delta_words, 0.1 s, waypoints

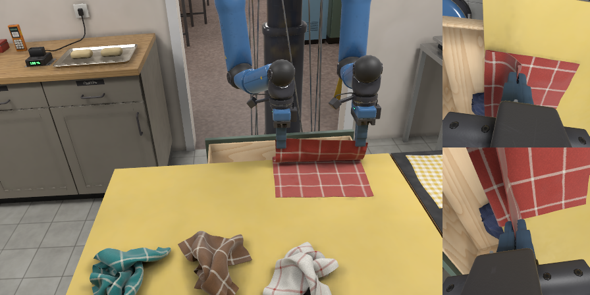R 137 664 1038, -1 99 -11, -8 -11 -99, 6. L 371 660 1015, -1 99 -11, -8 -11 -99, 2. Base. Camera 1547, -4 54 84, 100 7 0

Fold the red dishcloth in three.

R right 2 up 19 away 24 tipnear 7 open 1 L right 2 up 19 away 26 tipnear 7 close 2 B500499500
